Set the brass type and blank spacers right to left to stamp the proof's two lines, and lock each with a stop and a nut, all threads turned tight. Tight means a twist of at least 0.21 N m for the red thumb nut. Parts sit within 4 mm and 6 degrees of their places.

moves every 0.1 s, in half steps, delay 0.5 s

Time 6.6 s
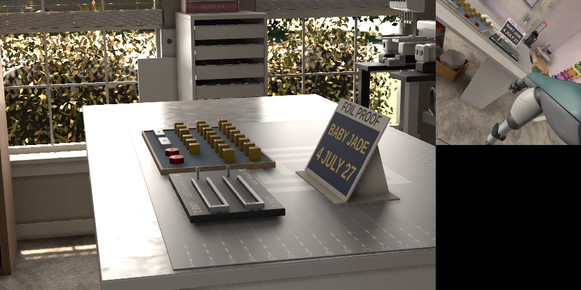C512 R386560504500600501600500499096t515488623i521606624m504606625e400430500

hold
B503500505
B509500519
B518501537
B526501553
B530502561
R501500504 B531502564
B529502559
B524501548
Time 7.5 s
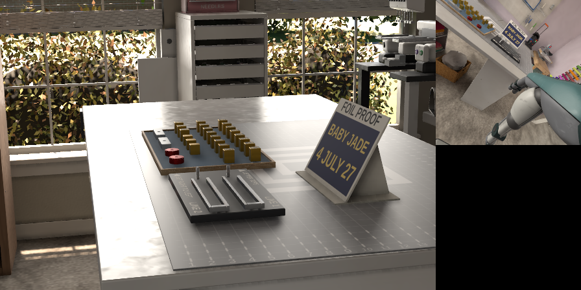C512 R388560510500600501600500504096t515488623i521606624m504606625e403430508

R499500498 B516501532
B508500515
B505500508
B508500513
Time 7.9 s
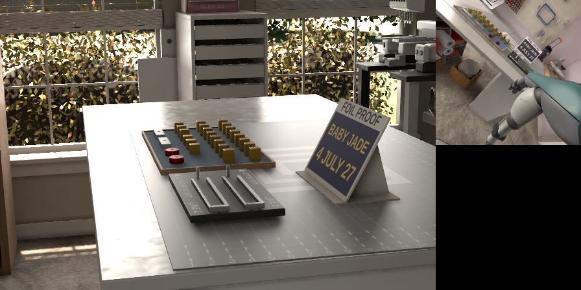C512 R394560537500600501597500525096t515488623i521606624m504606625e408430533

B516501524
B524501535
B531501544
B536502552
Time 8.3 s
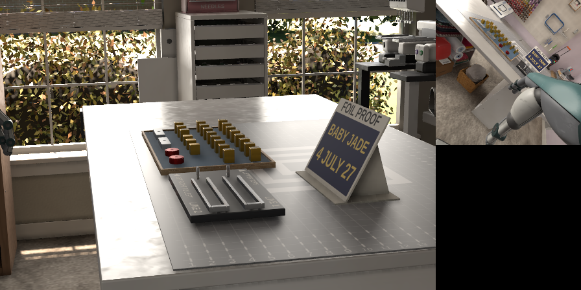C512 R395560543500600501596500529096t515488623i521606624m504606625e409430543

B541502561
B545503567
B549503573
R499500503 B552504577
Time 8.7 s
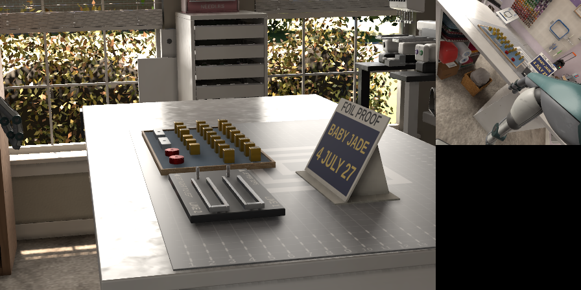C512 R397560560500600501592500540096t515488623i521606624m504606625e411430559

B554504579
B554504580
B554504579
B553504578
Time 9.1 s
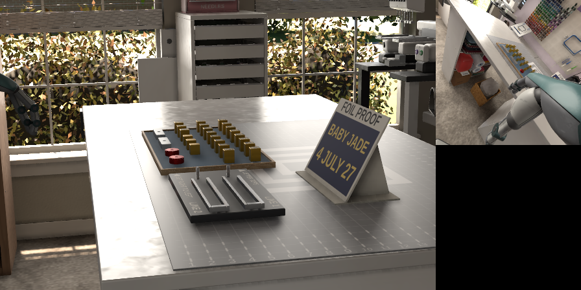C512 R395560591499600500581500558096t515488623i521606624m504606625e409430591

B550504574
B547504569
B543503563
B538503554
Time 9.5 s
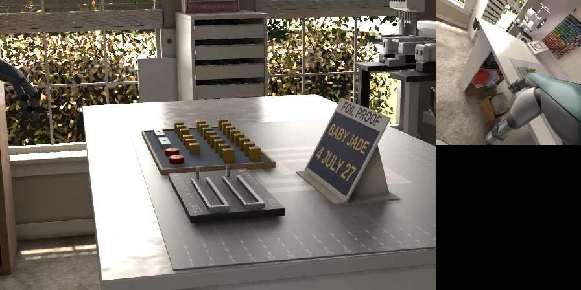C512 R385560626499600500565500576096t515488623i521606624m504606625e399430630

B532502546
B526502537
B520501528
R501500497 B513501518
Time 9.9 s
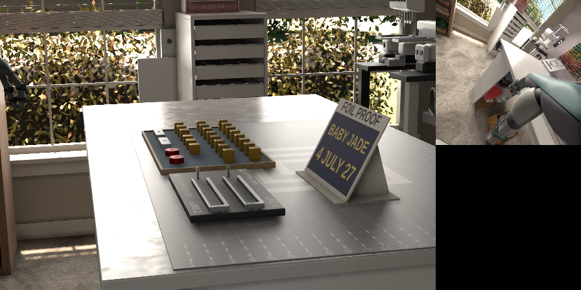C512 R372560651499600500550500587096t515488623i521606624m504606625e382430661

B505501509
hold
R501498497
hold
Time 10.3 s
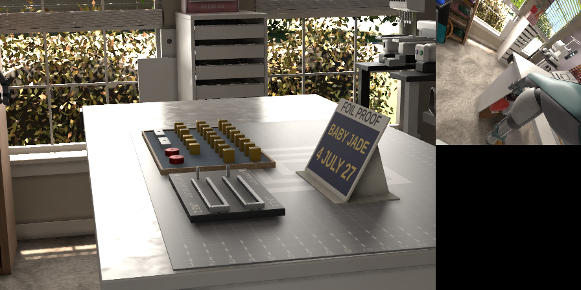C512 R361560666499600500539500592096t515488623i521606624m504606625e370430677

hold
hold
hold
hold
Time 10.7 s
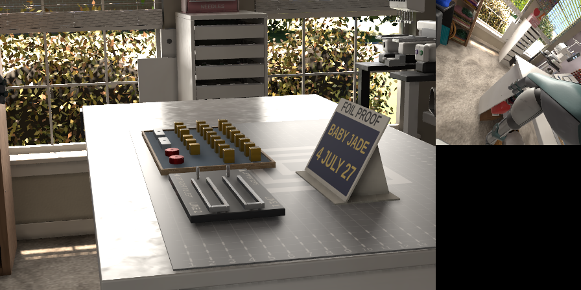C512 R360560667499600500538500592096t515488623i521606624m504606625e369430678

Rm500499500 B500500500
Ri498500500m500488501
Ri496500500m500457488
Ri495500500m501442464
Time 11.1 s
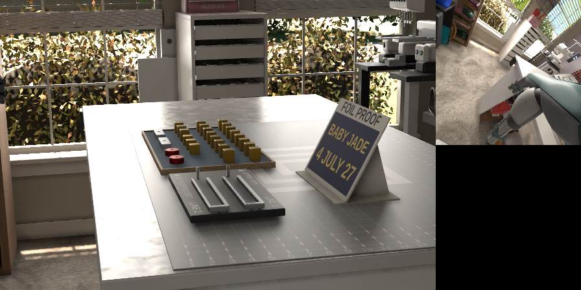C512 R360560667499600500538500593096t515488623i521606624m504606625e369430678

Rm502457455
Ri498500500m502481466
hold
Rm500498493
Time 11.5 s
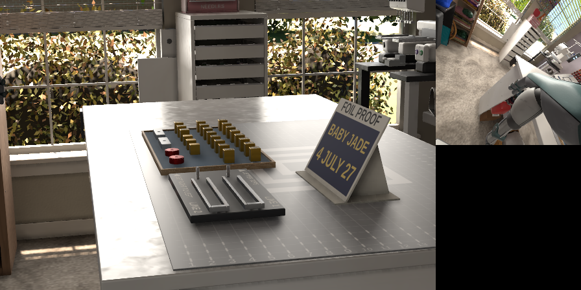C512 R360560667499600500538500593087t515488623i518605624m504575620e369430678

Rm500499495
R508500503500502500500t500510501i500490501
R522500513500506500500t500512501i500489501
R541500522500510500500t500514501i500486501
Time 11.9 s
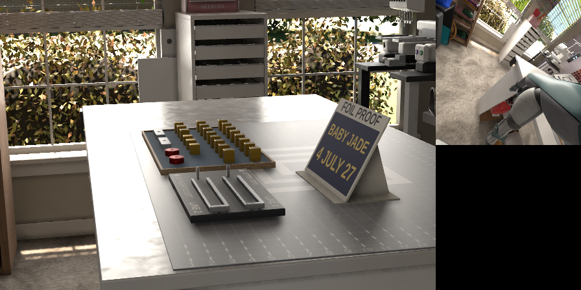C512 R360560667499600500538500593072t515488623i516605624m506544579e369430678

R559500530500516500500t500512500i500487500
R576500534500520500500t500513500i500487500
R591502535500522500500t500513500i500488500
R601502533500522500500t500512500i500488500
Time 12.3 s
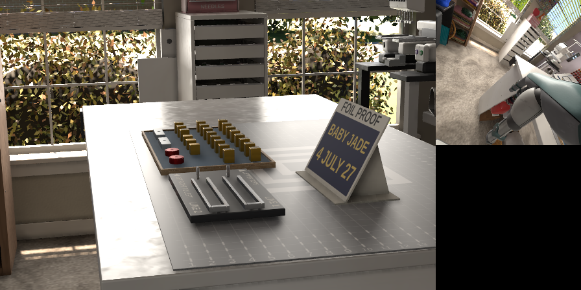C512 R362560668500600500540500592059t515496624i516596625m506543574e370429677

R607500524500524500500t500510500i500489500
R610500516499524498500t500509500i500495500
R611500509499522498500t500499500
R613500502499522498500t501507498i501490498m500500499
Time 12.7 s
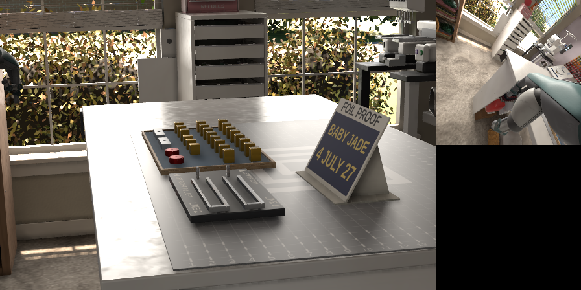C512 R377561675499600500552500585036t515511624i516581625m506543574e379423671

R613500496499522498500t500502500i499498500m500501500
R610502490500522500500t500510498i500491498m500500499
R609502482502522499500t499500501i499503501m500500501
R609500476501520497500t500507499i501493499m500500499
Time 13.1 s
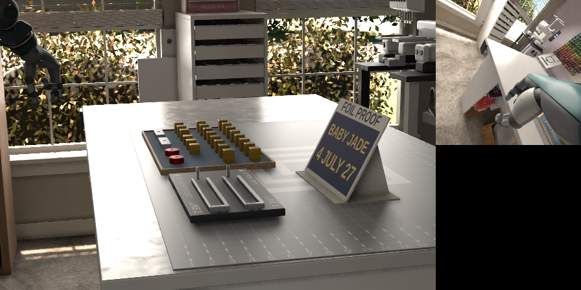C512 R400561680499600500566501575021t515521625i516572625m506543574e389420662

R607500470499520498500t500497501i500504501m500500501
R606500464500520500500
R605502460500520500500i499505501
R603500455499518498500
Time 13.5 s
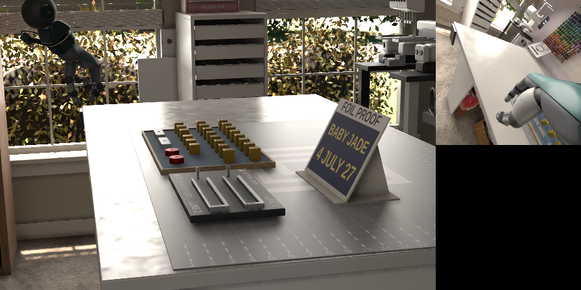C512 R426561678499600500579500562013t515526624i516566625m506543574e399421653

R600500449499518498500
R597500446499518498500
R595500442500518500500
R591500438500518500500
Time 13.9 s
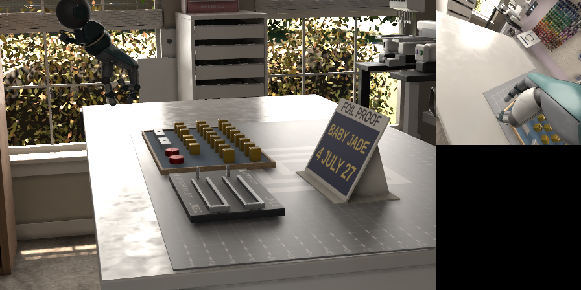C512 R446562672499600500586501551016t515525624i516568625m506543574e406423643

R587502433499518498500
R583500432501516497500
R572500437499516498500
R561500443500512500500
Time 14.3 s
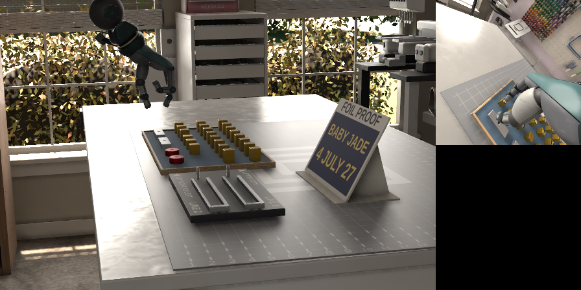C512 R467562661499600500592501539017t515524624i515569626m506543575e413427634

R547502451500510500500
R536500460499508498500
R527500470499506498500
R516500481
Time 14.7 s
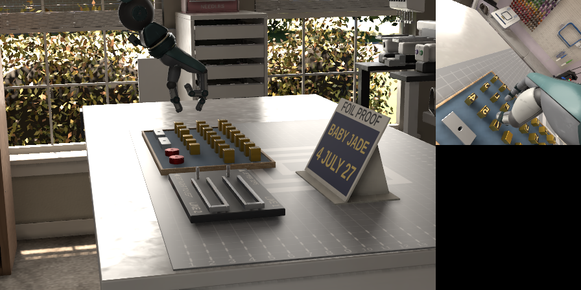C512 R485562648500600500596500527017t515524624i515569626m506543575e417432625

R509500490500502500500
hold
hold
hold
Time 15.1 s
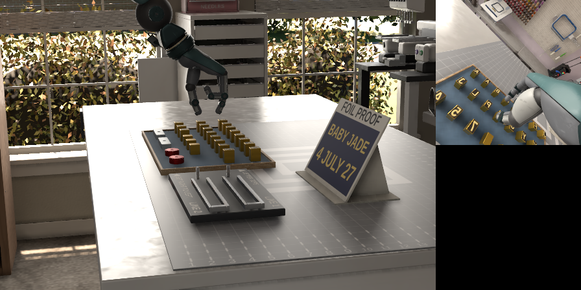C512 R493562640500600500598500521017t515524624i515569626m506543575e420435620

R517502500
R537508500
R554520500500502500500
R558530499
R538542498
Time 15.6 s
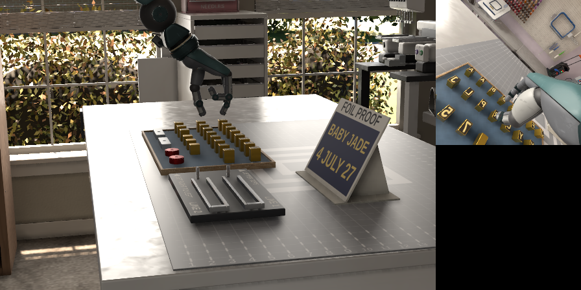C512 R494562638500600500598500520017t515524624i515569626m506543575e420436619

R514546499t500502500i500498500
R502536499t500506499i500494499m500500498
R500522500t500505500i500495500m500500499
R500514500t500504500i500495500m500501500
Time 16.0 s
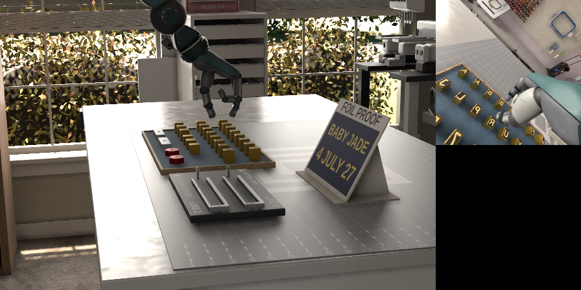C512 R503565638499600500598501520017t515524624i515569626m506543575e421446618

R500506500t500503500i500496500m500500501
Rt500504500i501495500
Rt500501500i500498500
Rt500506498i501493498m500500499
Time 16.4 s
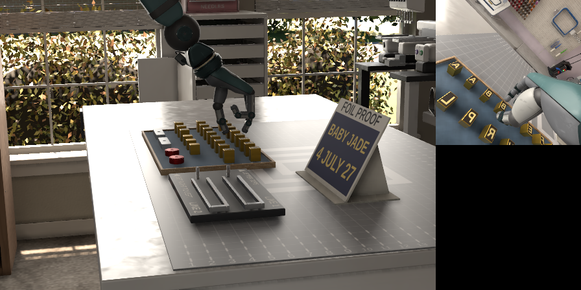C512 R506574638500600500598500519011t515529624i515565625m506543573e422455618

Rt501511497i502489496m500500497
Rt501512496i502487495
Rt501513496m500500497
R500498500i501488496m500500497
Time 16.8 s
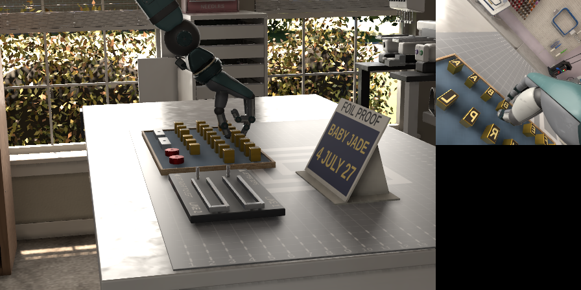C512 R506575638500600500598500519008t515530625i516562626m506543574e422455618

R500486500m500500497
R497470499m500500497
R488452498
R473442498m500500497
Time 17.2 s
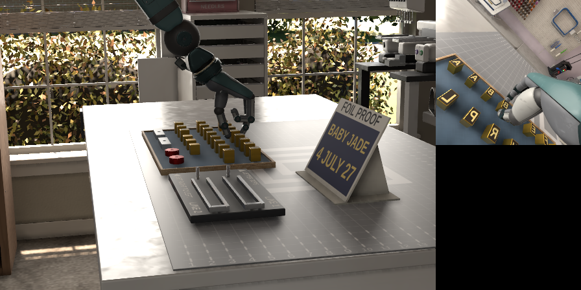C512 R506575638500600500598500519006t515531624i516560625m506544572e422455618

R442456495
R415482493m500500497
R415496493500498500500
R433498494
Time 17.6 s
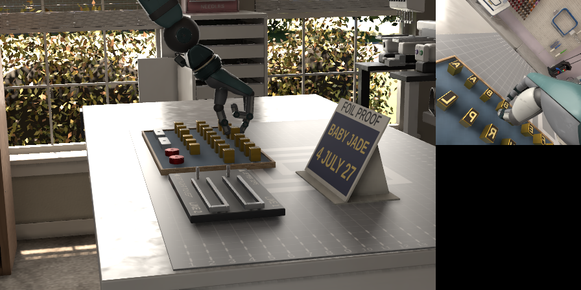C512 R506571638500600500598500519006t515531624i515561625m507544568e422449618

R462500498m500501498
hold
hold
R500500500
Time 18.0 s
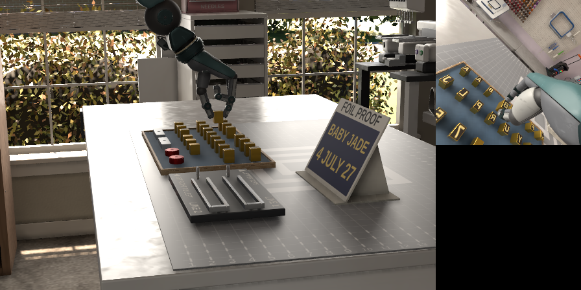C512 R492563637500600500598500520006t515531624i515561625m507544565e420434618

hold
B496500500
B488500500
B478500500
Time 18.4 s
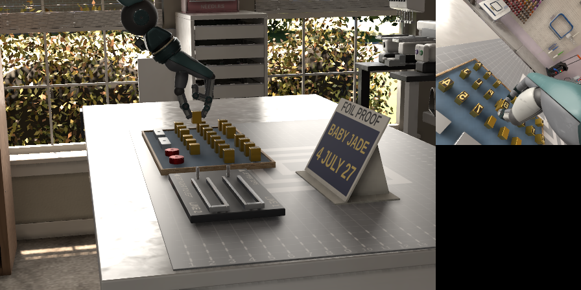C512 R485563636500600500598500520007t515531624i515561625m507545563e419432619

B469500500
B461500500
B455500500
B448500500
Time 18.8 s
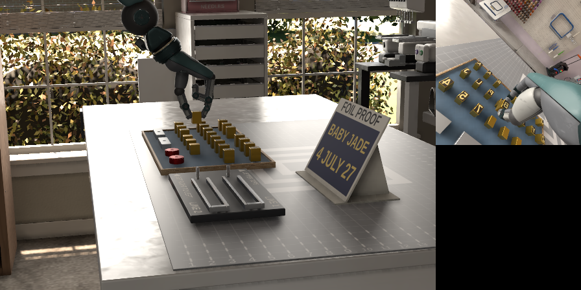C512 R486564635500600500598500520007t515531624i515561625m507545563e420432617

B442500500
B437500499
B433500499
B431500498
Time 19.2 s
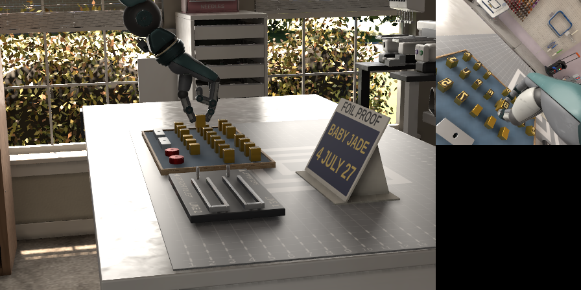C512 R489563621500600500598500520007t515531624i515561625m507545563e423432601

B429500498
B429500498
B430500499
B432500498
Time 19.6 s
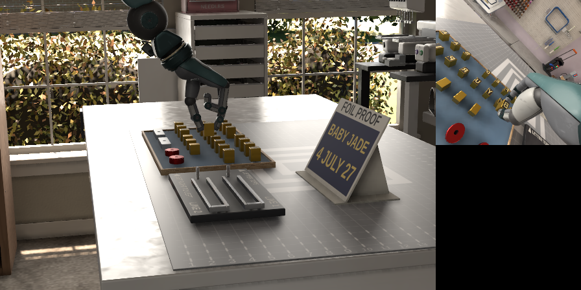C512 R494563595500600500598500520007t515531624i515561625m507545563e428432575

B434500498
B439500499
B444500499
B450500499
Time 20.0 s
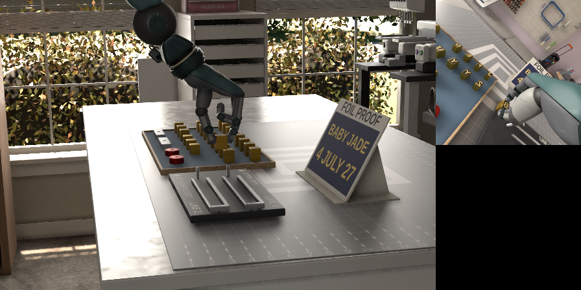C512 R501563561500600500598500519007t515531624i515561625m507545563e434432545

B457500499
B465500499
B473500499
B482500499
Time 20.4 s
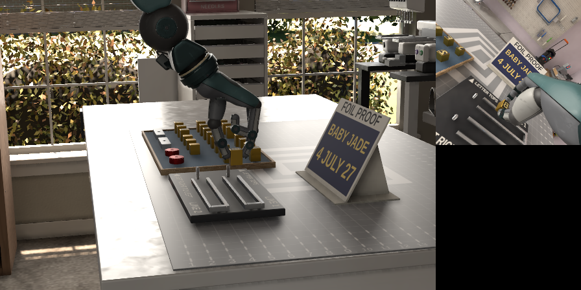C512 R506563534500600500598500519007t515531624i515561625m507545563e440432518

B491500500
hold
hold
hold
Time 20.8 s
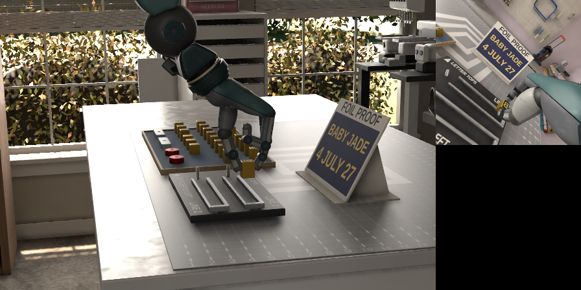C512 R509563518500600500598500519007t515531624i515561625m507545563e443432502

hold
hold
hold
hold
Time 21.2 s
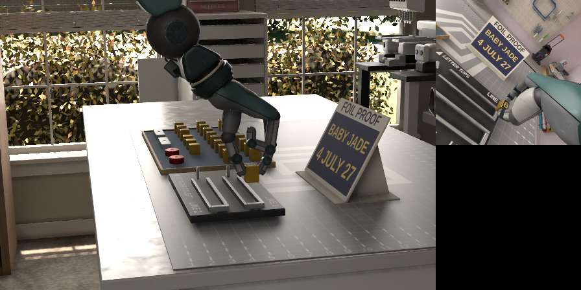C512 R510563517500600500598500519007t515531624i515561625m507545563e443432500

R500508500
R500516500
R502528499
R501536502
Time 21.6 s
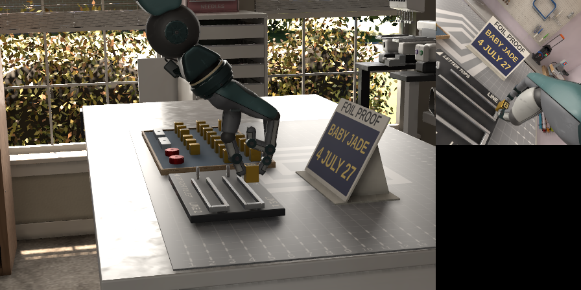C512 R510563516500600500598500519007t515531624i515561625m507545563e443432500

R500532500
R500522500
R501510497
R499506496
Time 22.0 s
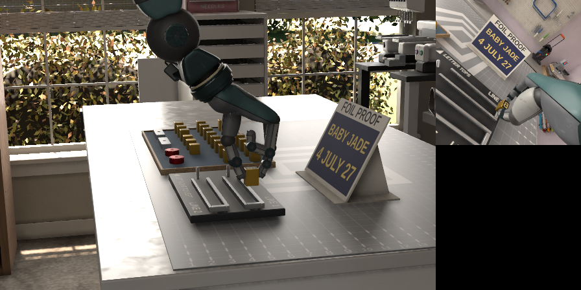C512 R510567516500600500598500519007t515531624i515561625m507545563e444435500

R500504496
R501504497
hold
hold
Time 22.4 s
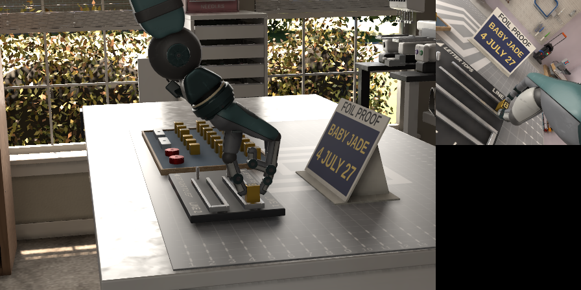C512 R510572516500600500598500519007t515531624i515561625m507545563e445440500

hold
Rt501506498i501494498
Rt499500500i500499500
Rt500498500i500502500
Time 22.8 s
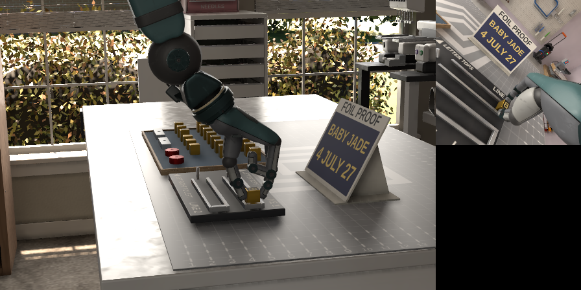C512 R510573516500600500598500518007t516531624i515561625m507545563e445441500

Rt500496500i500504500
Rt500494500i500507500m500500502
R500502500i500507500m500497504
Rt500498500i500504500m500499508
R498500501m500499507
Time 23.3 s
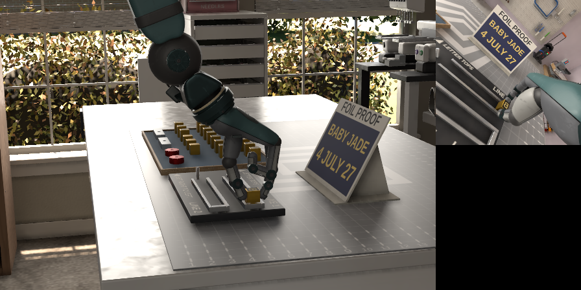C512 R510573516500600500598500518010t515529624i515563625m507545563e445441500

Rm500501506
R500496500m500500502
R500490500m499500502
R500482500m499500502
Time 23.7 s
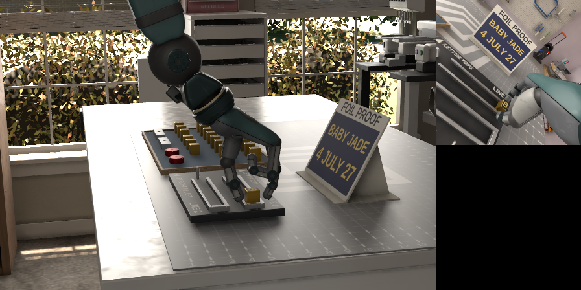C512 R510573516500600500598500518017t515524624i515569625m507543569e445441500

R503470503
R510456504
R525458507
R536476509
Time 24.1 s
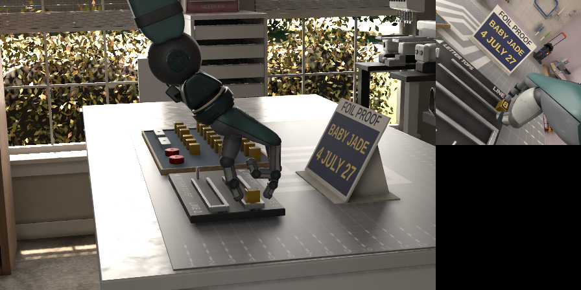C512 R510572516500600500598500518017t515524624i516569625m506543573e445440500

R534492510
hold
hold
R500498500
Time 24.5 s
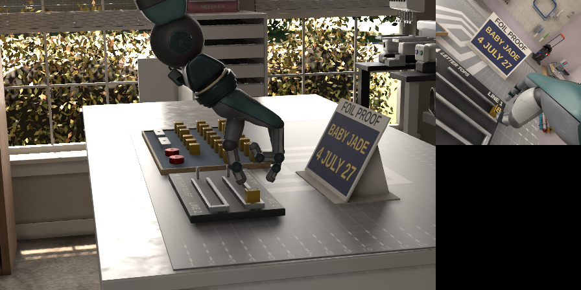C512 R513564517500600500598500519017t515524624i516570625m506543574e444434500

hold
B502500500
B507500500
B514500500
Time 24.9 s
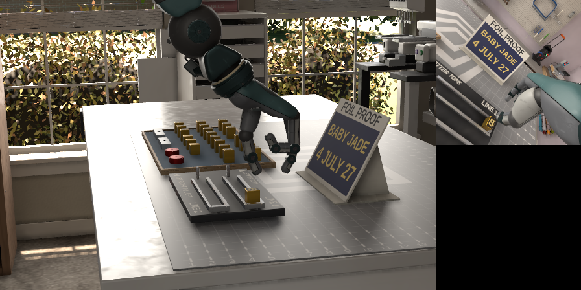C512 R517564518500600500598500519017t515524624i516570625m506543574e444436500

B522500500
B530500500
B538500500
B544500500
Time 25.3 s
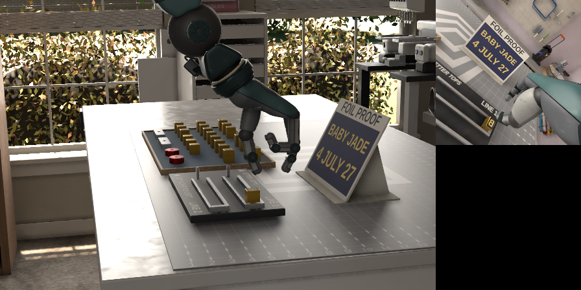C512 R517563519500600500598500519017t515524624i516570625m506543574e444436501

B550500500
B555500500
B560500500
B564500500
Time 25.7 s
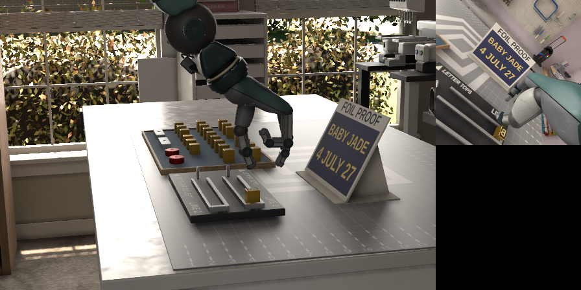C512 R515563531500600500598500519017t515524624i516570625m506543574e441436514

B567500500
B570500500
B571500500
B573500500
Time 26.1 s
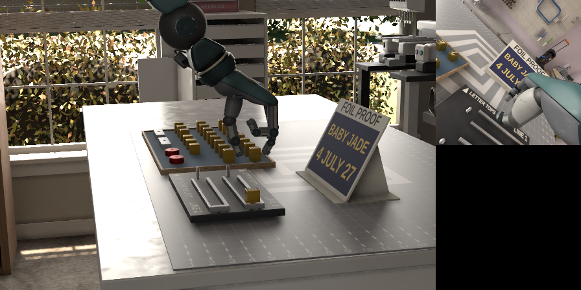C512 R510563554500600500598500519017t515524624i516570625m506543574e437436536

B573500500
B572500500
B569500500
B567500500
